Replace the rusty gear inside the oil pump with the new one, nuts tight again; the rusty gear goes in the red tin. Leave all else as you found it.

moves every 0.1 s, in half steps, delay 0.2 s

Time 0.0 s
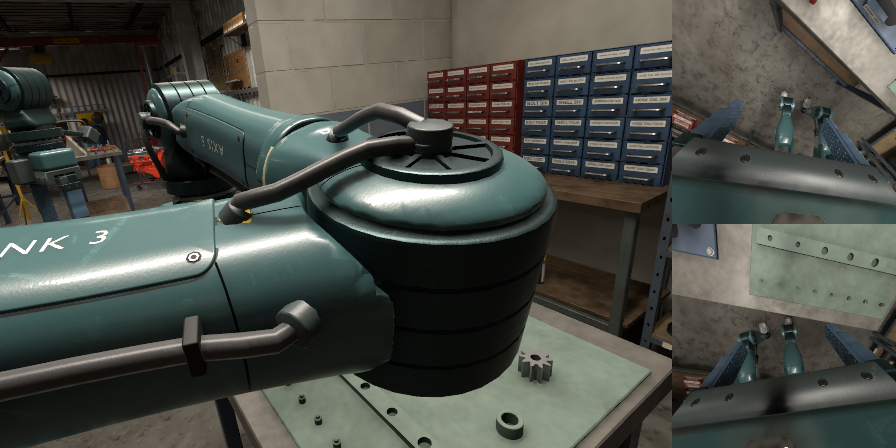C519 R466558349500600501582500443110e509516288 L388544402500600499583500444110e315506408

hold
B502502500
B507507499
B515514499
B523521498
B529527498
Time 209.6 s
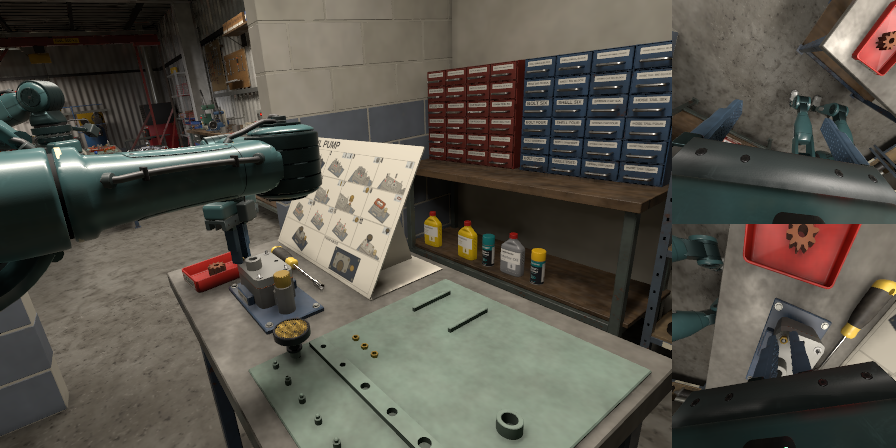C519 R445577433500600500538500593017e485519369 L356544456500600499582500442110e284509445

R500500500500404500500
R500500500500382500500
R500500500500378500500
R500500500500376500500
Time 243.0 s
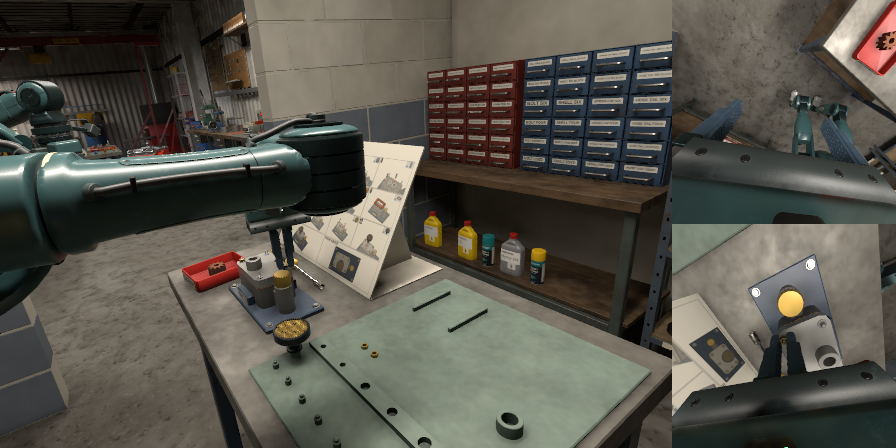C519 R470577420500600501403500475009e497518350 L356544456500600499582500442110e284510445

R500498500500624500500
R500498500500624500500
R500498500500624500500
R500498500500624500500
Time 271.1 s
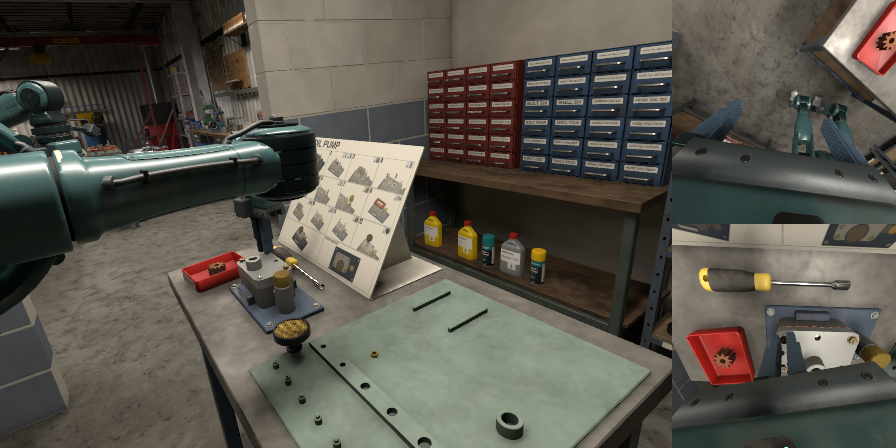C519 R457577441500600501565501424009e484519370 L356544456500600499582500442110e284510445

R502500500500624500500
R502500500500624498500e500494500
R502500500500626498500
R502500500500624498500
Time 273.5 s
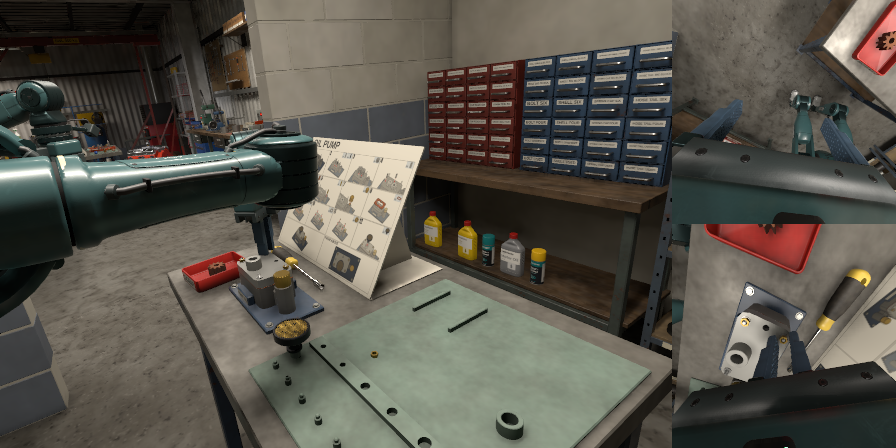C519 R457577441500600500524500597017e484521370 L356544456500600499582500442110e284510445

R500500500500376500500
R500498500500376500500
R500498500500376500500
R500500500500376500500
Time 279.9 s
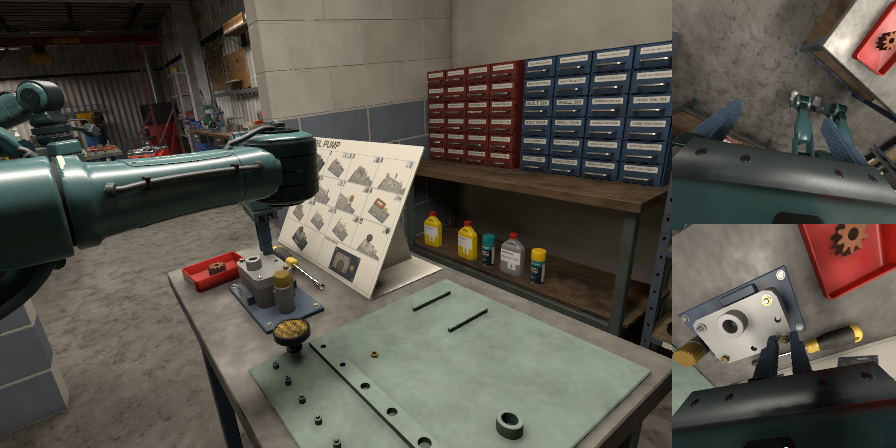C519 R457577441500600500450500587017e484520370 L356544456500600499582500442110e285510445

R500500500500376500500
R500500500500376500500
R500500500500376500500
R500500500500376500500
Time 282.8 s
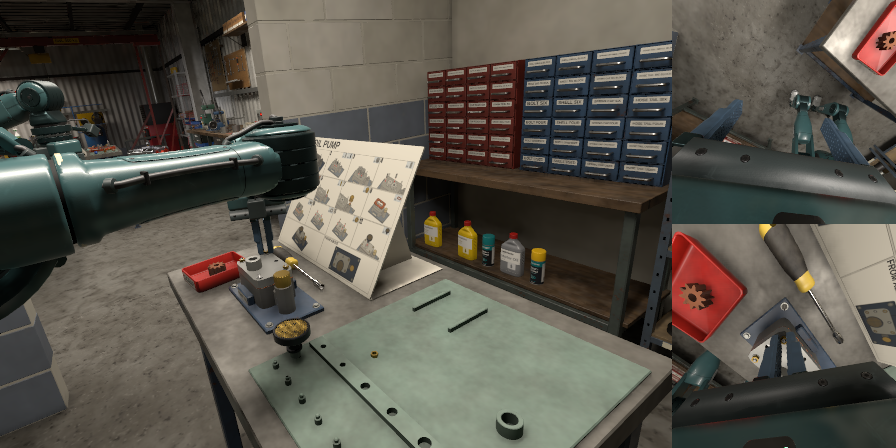C519 R457577441500600501600500508009e484519370 L356544456500600499582500442110e285510445

R502500500500624500500
R502500500500624500500
R502500500500626500500
R502500500500624498500
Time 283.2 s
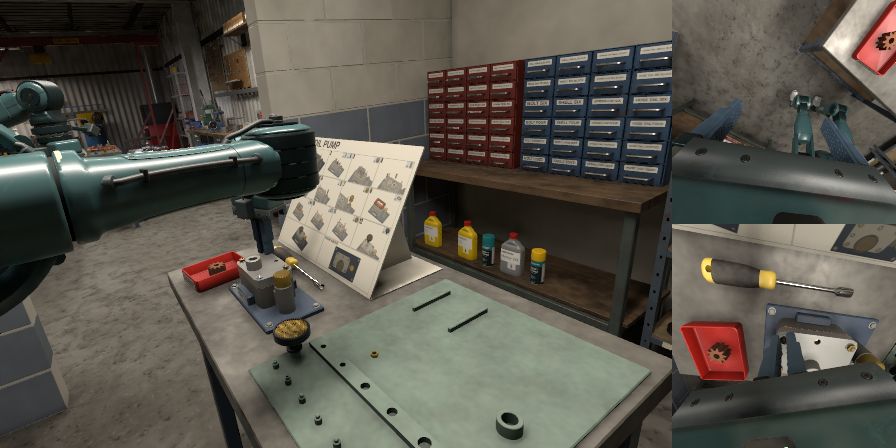C519 R457578441500600501573501432009e484519370 L356544456500600499582500442110e284510445

R502500500500624498500
R502500500500624500500
R502500500500624500500
R500500500500624500500
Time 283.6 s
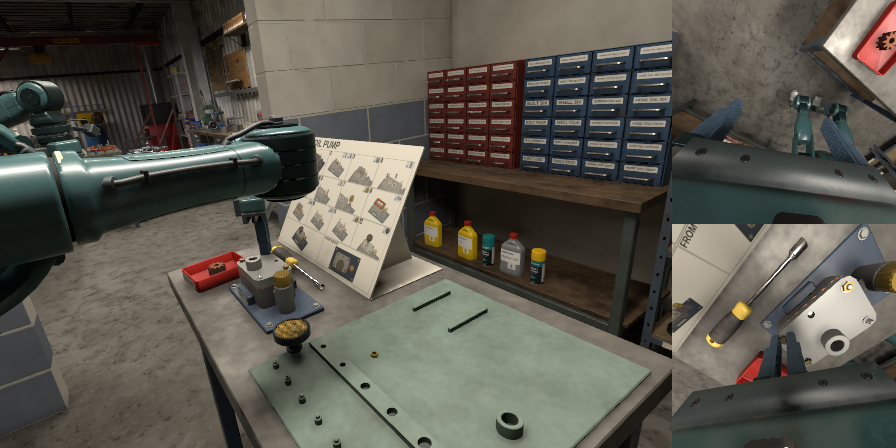C519 R457578441500600500492500400009e484519370 L356544456500600499582500442110e284510445

R500500500500624498500
R500500500500624498500
R500500500500624500500
R500500500502624500500
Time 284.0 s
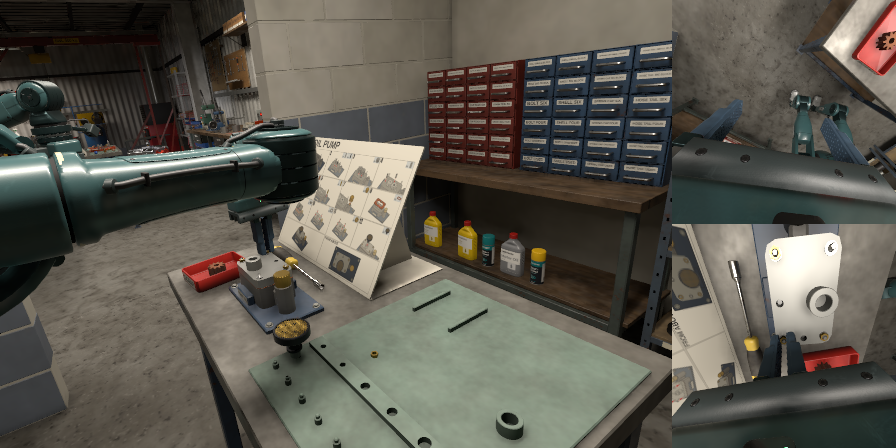C519 R457578441500600500417500445009e483520370 L356544456500600499582500442110e284510445

R500500500500624500500
R500498500500624500500
R500498500500624500500
R500498500500622500500
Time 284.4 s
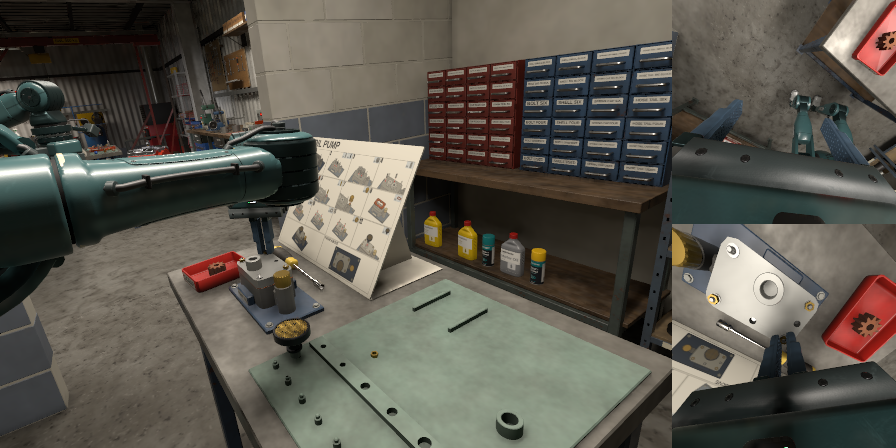C519 R457578441500600500405500530009e483521370 L356544456500600499582500442110e284510445

R500498500500622500500e500494502
R500498500500624500500
R500498500500616498500
R500498500500600500500
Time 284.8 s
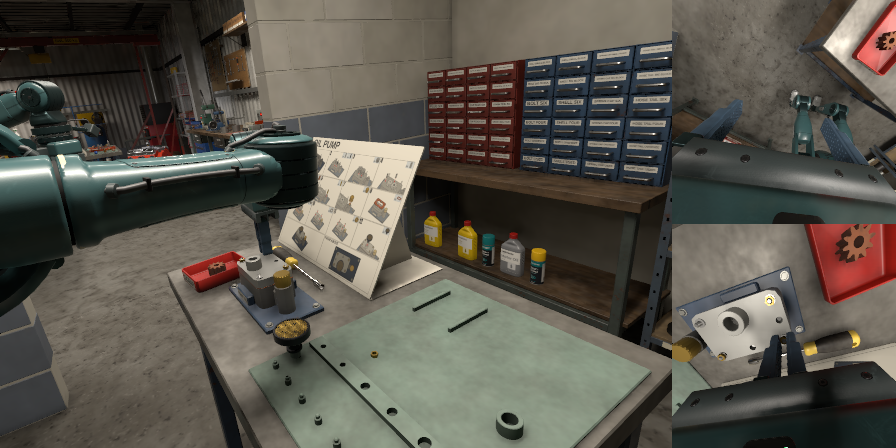C519 R457578441500600500464500593009e483521370 L356544456500600499582500442110e284510445

R500498500500570500510
R500498500500534500508
hold
hold
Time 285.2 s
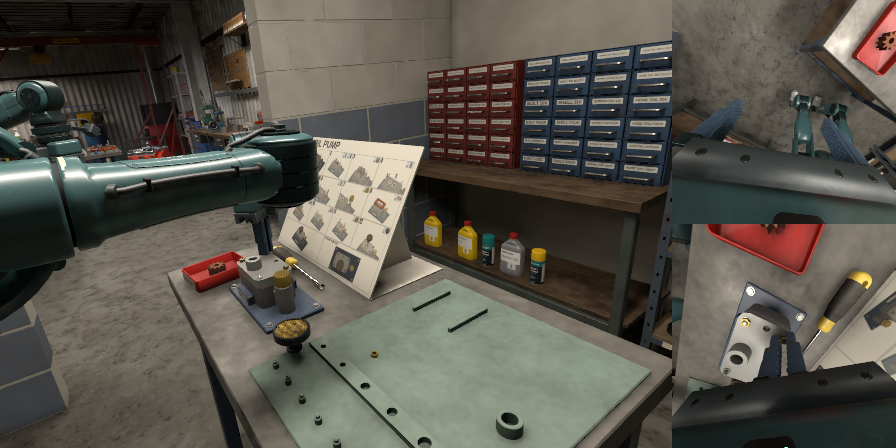C519 R457578441500600500533500594012e484521370 L356544456500600499582500442110e285511445

R500502500500472500500
R500502500500426500500
R500500500500390500500
R500500500500378500500
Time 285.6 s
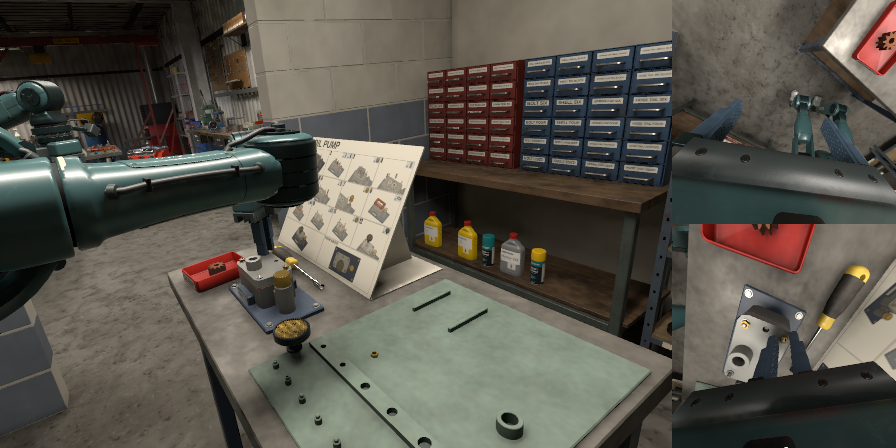C519 R457577441500600500531500595017e483521370 L356544456500600499582500442110e285511445

R500500500500376500500
R500500500500376500500
R500500500500376500500
R500500500500376500500
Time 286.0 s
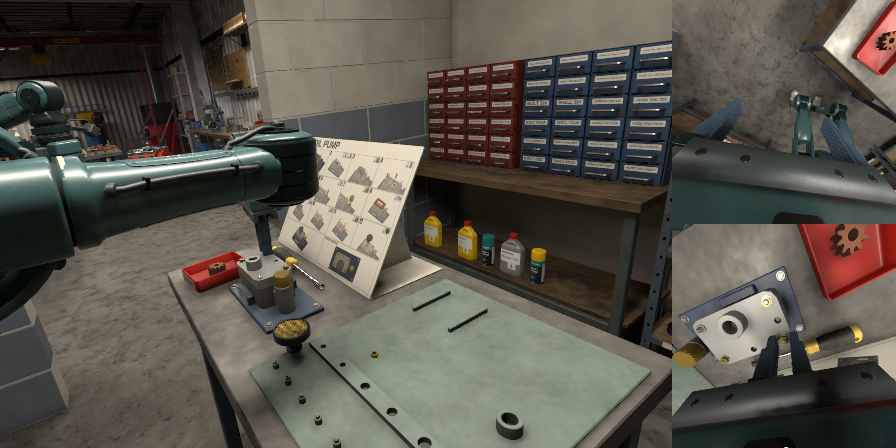C519 R457578441500600500450500587017e484520370 L356544456500600499582500442110e285511445

R500500500500376500500
R500500500500376500500
R500500500500376500500
R500500500500376500500
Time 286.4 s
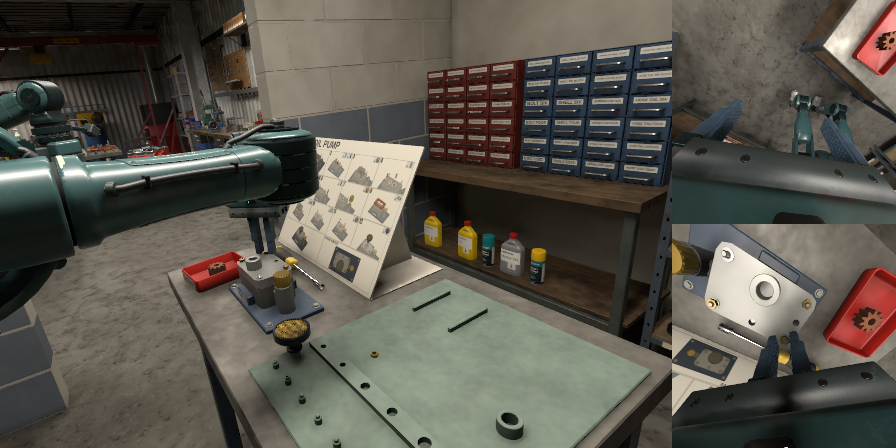C519 R457577441500600500401500515017e484520370 L356544456500600499582500442110e285511445

R500500500500376500500
R500500500500376500500
R500500500500376500500
R500500500500376500500
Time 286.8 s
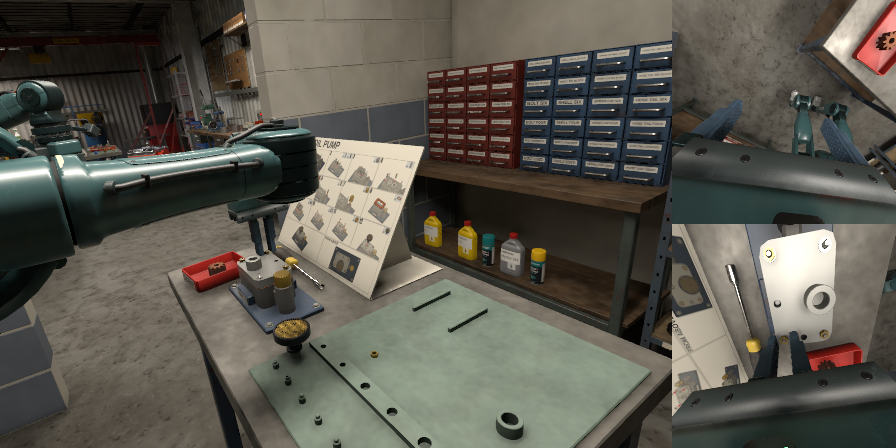C519 R457578441500600501427500432017e484520370 L356544456500600499582500442110e285511445

R500500500500378500500
R500500500500376500500
R500500500500376498500
R500500500500376498500
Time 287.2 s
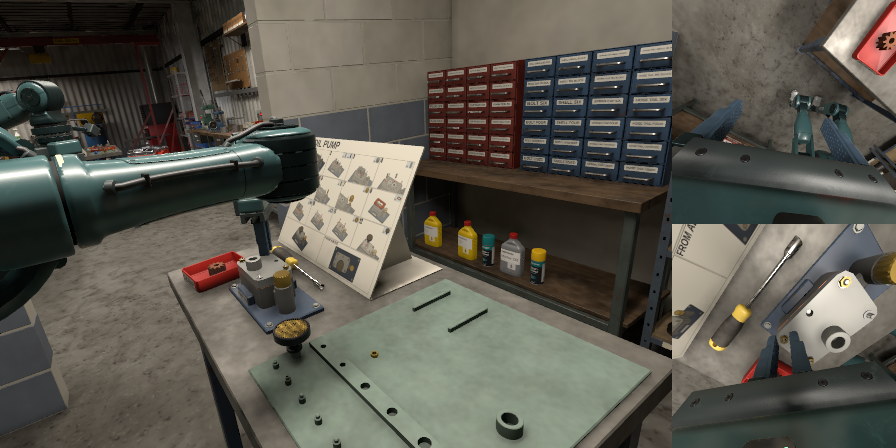C519 R457578441500600501507501400017e484519370 L356544456500600499582500442110e285511445

R500500500498376500500
R500500500498378500500
R500500500500386500500
R500498500500400500500
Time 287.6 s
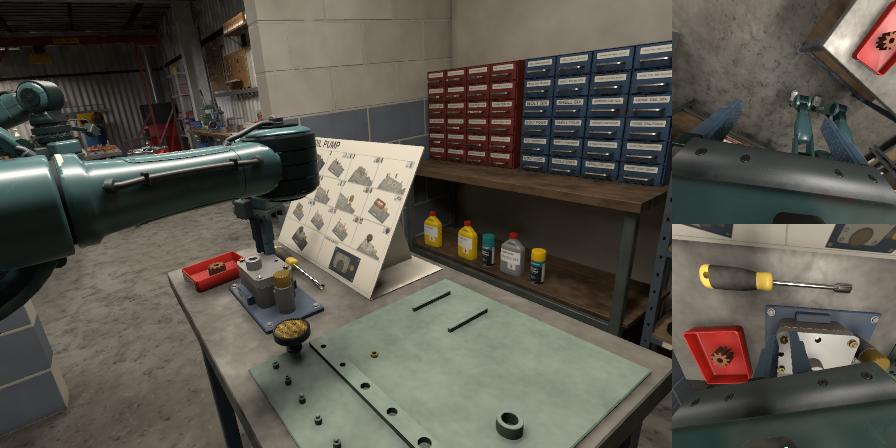C519 R457578441500600501583500444017e484519370 L356544456500600499582500442110e285511445

R500498500500430500500
R500500500500466500500
hold
hold
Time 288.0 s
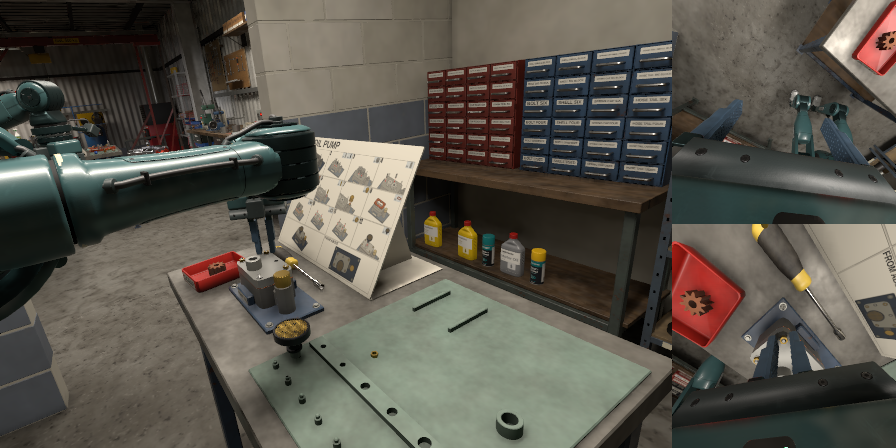C519 R457577441500600501599500510017e484519370 L356544456500600499582500442110e285511445

hold
R500500500500502500483
hold
hold
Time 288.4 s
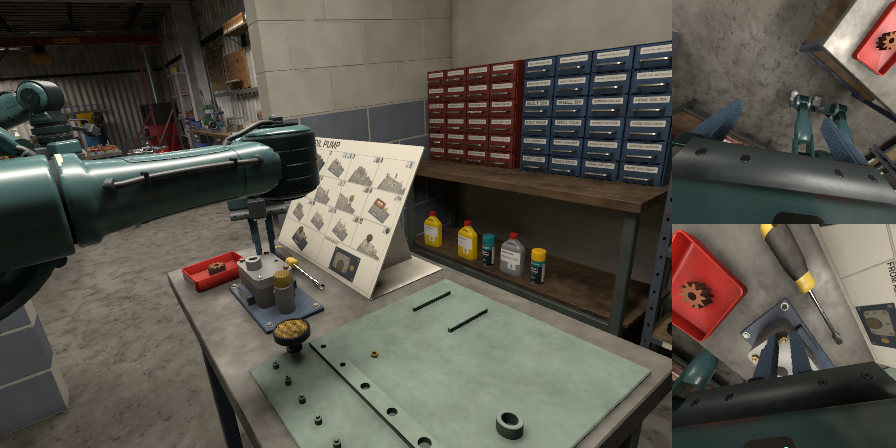C519 R457577441500600501599500515017e484519370 L356544456500600499582500442110e285511445

hold
R500500500500526500500
R500500500500574500500
R500500500500610500500e498492504
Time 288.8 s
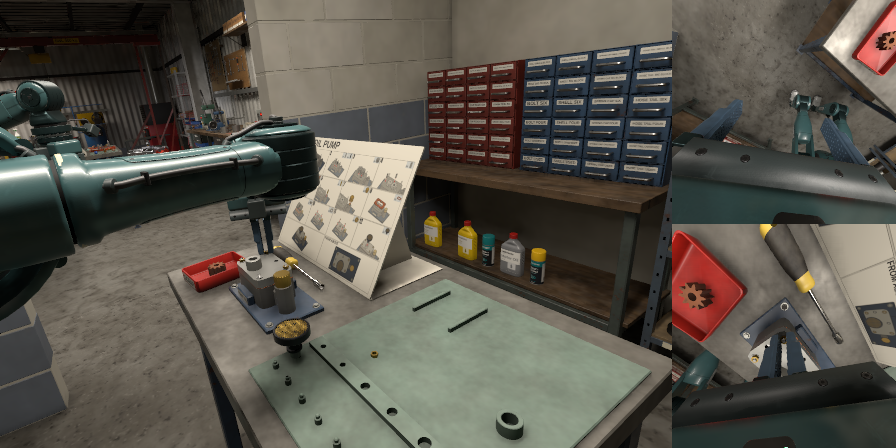C519 R457577441500600501599500513009e484519370 L356544456500600499582500442110e285511445

R500500500500622500500
R500500500500622500500
R500500500500624500500
R500500500500624500500
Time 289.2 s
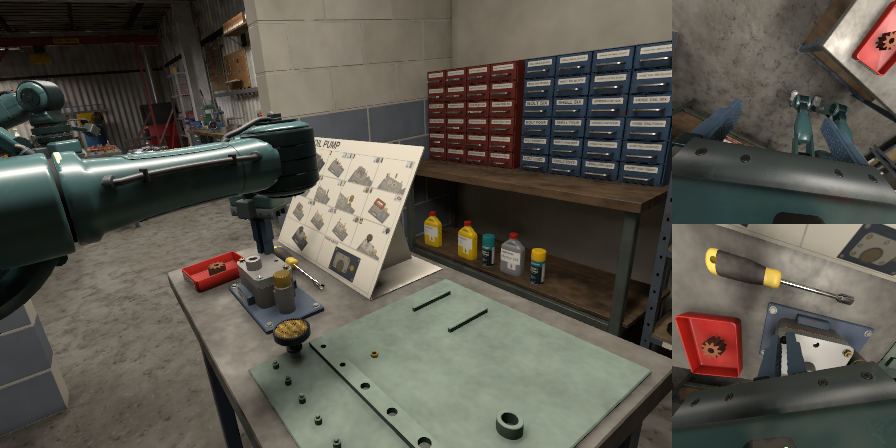C519 R457578441500600500580500440009e484518370 L356544456500600499582500442110e285510445

R500500500500624500500
R500500500502624500500
R500500500502624500500
R500500500500624500500
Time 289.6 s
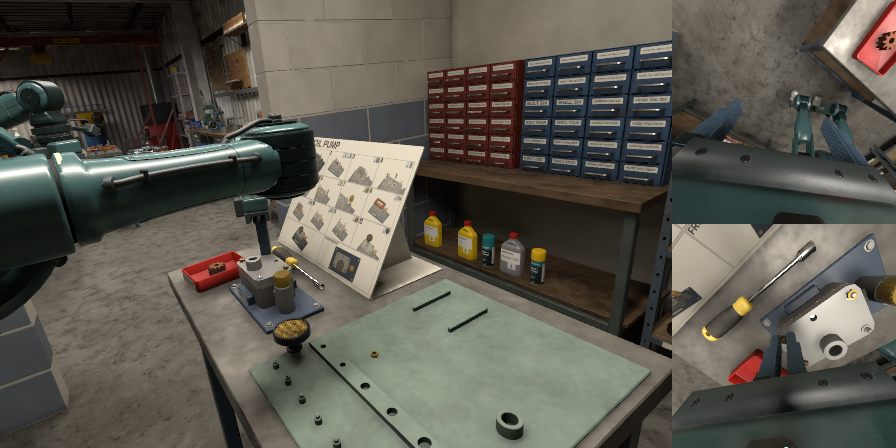C519 R457578441500600500503500400009e483518370 L356544456500600499582500442110e285511445

R500500500500624500500
R500500500500624500500
R500500500500624500500
R500500500500624500500
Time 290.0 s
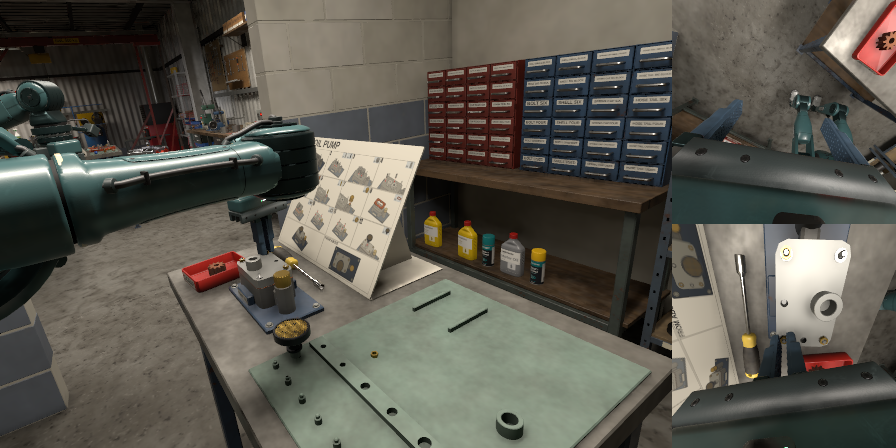C519 R457578441500600500423500436009e484519370 L356544456500600499582500442110e285511445

R500500500500622500500
R500500500500624500500
R500500500500624498500
R500500500500624498500
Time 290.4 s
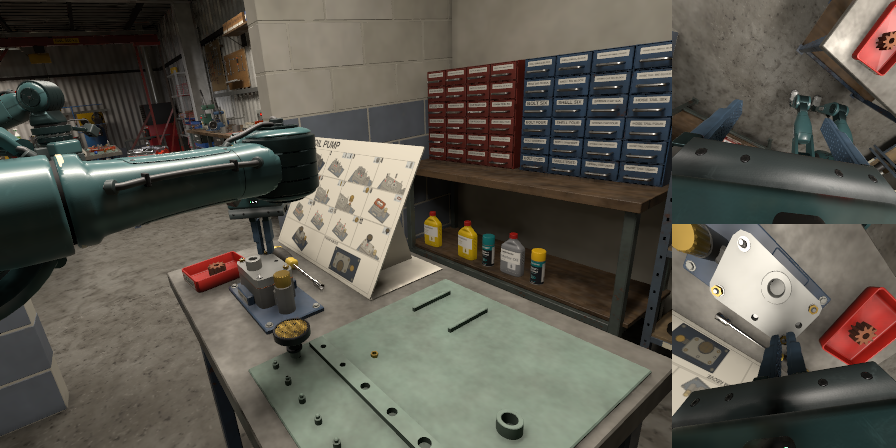C519 R457578441500600500402500519009e484519370 L356544456500600499582500442110e285511445

R500500500500624500500
R500500500502624500500
R500500500500624500500
R500500500500616500500
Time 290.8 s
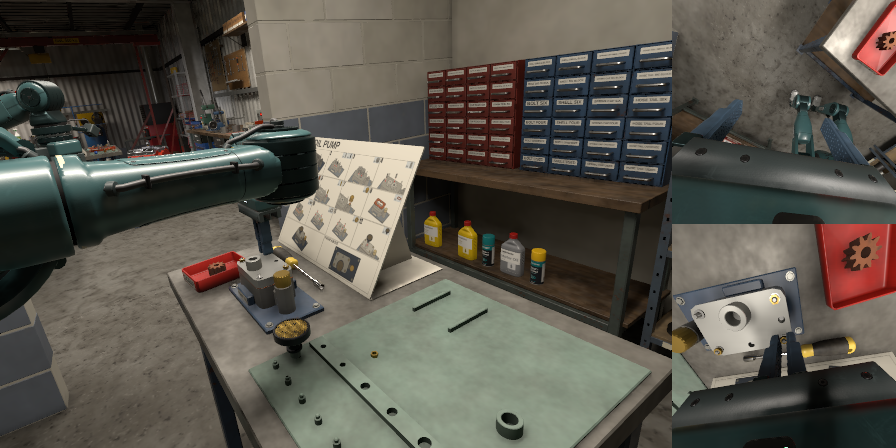C519 R457578441500600500454500589009e483520370 L356544456500600499582500442110e285511445

R500500500500600500500
R500500500500572500500
R500500500500536500500
hold
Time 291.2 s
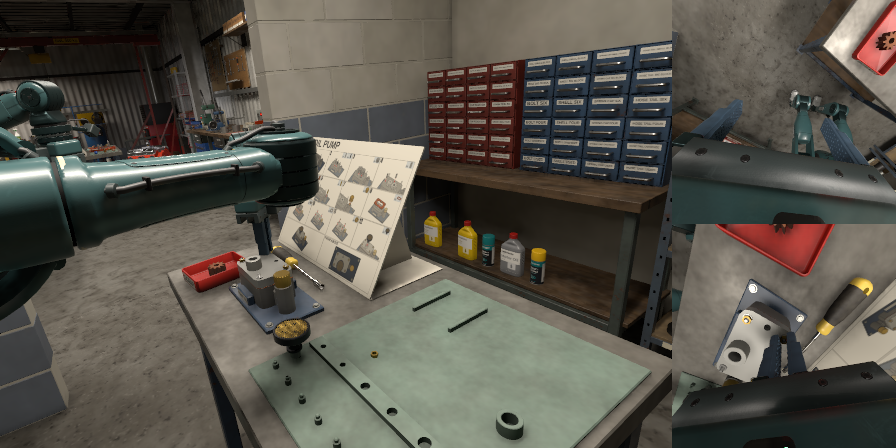C519 R457578441500600500528500596010e483521370 L356544456500600499582500442110e285511445

hold
R500500500500500500510
R500500500500500500507
hold
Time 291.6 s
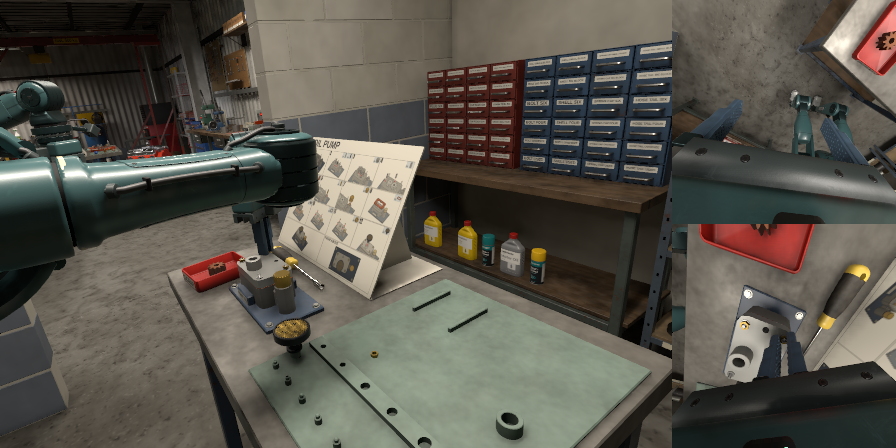C519 R457578441500600500537500593010e483521370 L356544456500600499582500442110e285511445

hold
R500500500500498500500
R500490500500488500500
R502480498500476500505
R512472484500454500500
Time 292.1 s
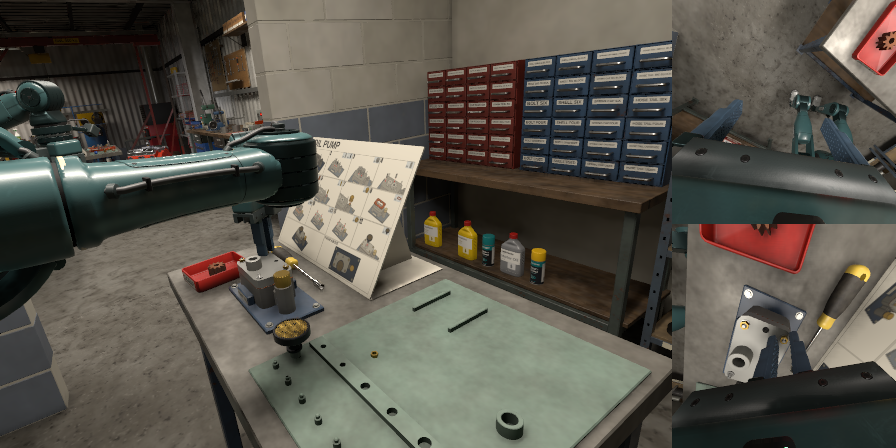C519 R457578441500600500535500594017e483521370 L356544456500600499582500442110e285511445

R525470463500434500500
R545478441500422500500
R556490421500418500500
R564500410498416500500
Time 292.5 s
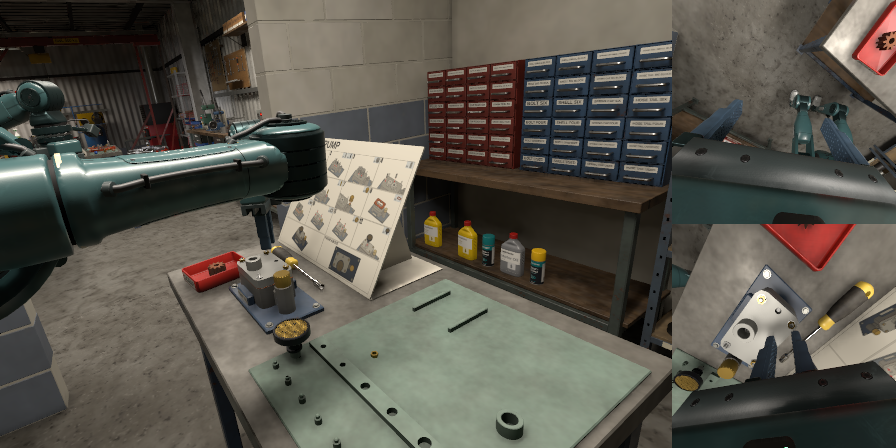C519 R460572436500600501498499600022e487518367 L356544456500600499582500442110e285511445

R566502406498416500500
R566504406498416500500
R566506406500414502500
R566516408500414502500
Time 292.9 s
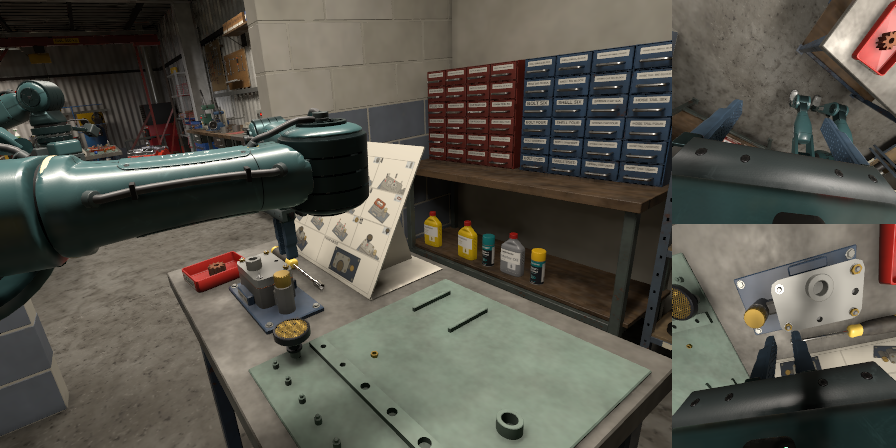C519 R474571417501600501442500581022e497518348 L356544456500600499582500442110e285511445

R564526412498416500500
R562534413498416500500
R562536413500414500500
R562536413500414500500
